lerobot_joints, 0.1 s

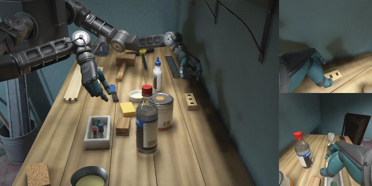R joints 52 73 -50 129 35 -100 134, 521 -380 176, 54 9 -84, 18 -98 0, 21, tips 15 22 124, 15 73 125, 6 44 74, -10 40 66. L joints 55 7 -32 58 44 -54 48, 761 12 114, 5 -72 -69, -98 -15 9, 37, tips 16 -11 124, 15 -82 125, 6 -44 74, -10 -40 66. Torso joints 525. Camera 913 -1207 633, -28 85 -44, 95 31 -1
{"right_j1.pos": 52.0, "right_j2.pos": 72.8, "right_j3.pos": -50.4, "right_j4.pos": 128.7, "right_j5.pos": 34.7, "right_j6.pos": -100.1, "right_j7.pos": 134.2, "right_grip.pos": 22, "right_thumb_x.pos": 14.6, "right_thumb_y.pos": 21.7, "right_thumb_z.pos": 124.2, "right_index_x.pos": 14.7, "right_index_y.pos": 72.8, "right_index_z.pos": 125.3, "right_middle_x.pos": 6.3, "right_middle_y.pos": 43.6, "right_middle_z.pos": 74.2, "right_ring_x.pos": -9.8, "right_ring_y.pos": 40.1, "right_ring_z.pos": 65.7, "left_j1.pos": 55.5, "left_j2.pos": 6.7, "left_j3.pos": -31.6, "left_j4.pos": 58.3, "left_j5.pos": 44.2, "left_j6.pos": -54.4, "left_j7.pos": 47.8, "left_grip.pos": 38, "left_thumb_x.pos": 15.6, "left_thumb_y.pos": -10.9, "left_thumb_z.pos": 124.0, "left_index_x.pos": 15.4, "left_index_y.pos": -81.9, "left_index_z.pos": 125.3, "left_middle_x.pos": 6.2, "left_middle_y.pos": -43.8, "left_middle_z.pos": 73.8, "left_ring_x.pos": -9.9, "left_ring_y.pos": -40.1, "left_ring_z.pos": 65.9, "t1.pos": 525.4}

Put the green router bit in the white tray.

{"right_j1.pos": 51.9, "right_j2.pos": 72.8, "right_j3.pos": -50.4, "right_j4.pos": 128.7, "right_j5.pos": 34.6, "right_j6.pos": -100.1, "right_j7.pos": 134.3, "right_grip.pos": 23, "right_thumb_x.pos": 14.7, "right_thumb_y.pos": 22.0, "right_thumb_z.pos": 124.2, "right_index_x.pos": 14.6, "right_index_y.pos": 71.5, "right_index_z.pos": 125.2, "right_middle_x.pos": 6.2, "right_middle_y.pos": 43.9, "right_middle_z.pos": 74.4, "right_ring_x.pos": -9.9, "right_ring_y.pos": 40.7, "right_ring_z.pos": 65.2, "left_j1.pos": 57.0, "left_j2.pos": 6.6, "left_j3.pos": -31.3, "left_j4.pos": 59.5, "left_j5.pos": 43.9, "left_j6.pos": -56.8, "left_j7.pos": 49.0, "left_grip.pos": 38, "left_thumb_x.pos": 14.6, "left_thumb_y.pos": -10.9, "left_thumb_z.pos": 124.0, "left_index_x.pos": 15.4, "left_index_y.pos": -82.1, "left_index_z.pos": 125.4, "left_middle_x.pos": 6.2, "left_middle_y.pos": -43.6, "left_middle_z.pos": 73.2, "left_ring_x.pos": -9.9, "left_ring_y.pos": -40.2, "left_ring_z.pos": 65.6, "t1.pos": 525.4}
